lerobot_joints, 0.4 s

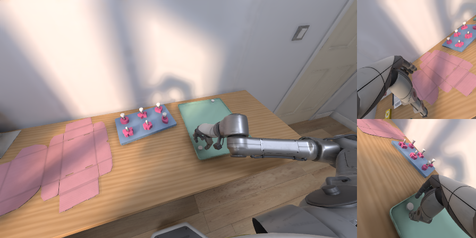R joints 22 69 -49 142 30 -63 50, 470 -227 52, 0 0 -100, 88 48 0, 25, tips 14 22 134, 17 79 136, 7 47 80, -11 43 71. L joints -31 79 62 139 89 -85 33, 380 500 325, 0 0 -100, -100 0 0, 104, tips 9 10 133, 25 -112 135, 7 -113 135, -11 -113 131. Torso joints 653. Base. Head -15 44. Camera 132 -20 595, 69 -18 -70, -26 -97 0
{"right_j1.pos": 22.2, "right_j2.pos": 68.7, "right_j3.pos": -49.4, "right_j4.pos": 142.2, "right_j5.pos": 30.2, "right_j6.pos": -63.2, "right_j7.pos": 49.6, "right_grip.pos": 24, "right_thumb_x.pos": 13.8, "right_thumb_y.pos": 21.9, "right_thumb_z.pos": 134.4, "right_index_x.pos": 16.6, "right_index_y.pos": 79.3, "right_index_z.pos": 135.6, "right_middle_x.pos": 6.6, "right_middle_y.pos": 47.2, "right_middle_z.pos": 80.3, "right_ring_x.pos": -10.7, "right_ring_y.pos": 43.4, "right_ring_z.pos": 71.0, "left_j1.pos": -31.0, "left_j2.pos": 79.3, "left_j3.pos": 61.7, "left_j4.pos": 138.8, "left_j5.pos": 89.0, "left_j6.pos": -85.5, "left_j7.pos": 33.3, "left_grip.pos": 100, "left_thumb_x.pos": 8.8, "left_thumb_y.pos": 9.9, "left_thumb_z.pos": 133.1, "left_index_x.pos": 24.9, "left_index_y.pos": -112.4, "left_index_z.pos": 134.9, "left_middle_x.pos": 6.5, "left_middle_y.pos": -112.6, "left_middle_z.pos": 135.3, "left_ring_x.pos": -11.4, "left_ring_y.pos": -113.3, "left_ring_z.pos": 131.3, "t1.pos": 653.2, "forward.pos": 0.0, "left.pos": 0.0, "turn_left.pos": 0.0, "pan.pos": -14.9, "tilt.pos": 44.3}

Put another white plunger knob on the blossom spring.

{"right_j1.pos": 21.5, "right_j2.pos": 68.0, "right_j3.pos": -49.7, "right_j4.pos": 141.3, "right_j5.pos": 29.2, "right_j6.pos": -62.7, "right_j7.pos": 49.3, "right_grip.pos": 23, "right_thumb_x.pos": 13.8, "right_thumb_y.pos": 23.9, "right_thumb_z.pos": 134.4, "right_index_x.pos": 15.6, "right_index_y.pos": 78.4, "right_index_z.pos": 135.6, "right_middle_x.pos": 6.5, "right_middle_y.pos": 47.3, "right_middle_z.pos": 80.5, "right_ring_x.pos": -10.7, "right_ring_y.pos": 43.4, "right_ring_z.pos": 71.1, "left_j1.pos": -31.0, "left_j2.pos": 79.3, "left_j3.pos": 61.7, "left_j4.pos": 138.8, "left_j5.pos": 89.0, "left_j6.pos": -85.5, "left_j7.pos": 33.3, "left_grip.pos": 100, "left_thumb_x.pos": 8.8, "left_thumb_y.pos": 9.9, "left_thumb_z.pos": 133.1, "left_index_x.pos": 24.9, "left_index_y.pos": -112.4, "left_index_z.pos": 134.9, "left_middle_x.pos": 6.5, "left_middle_y.pos": -112.6, "left_middle_z.pos": 135.3, "left_ring_x.pos": -11.4, "left_ring_y.pos": -113.3, "left_ring_z.pos": 131.3, "t1.pos": 653.2, "forward.pos": -0.1, "left.pos": 0.1, "turn_left.pos": 0.0, "pan.pos": -14.8, "tilt.pos": 44.4}
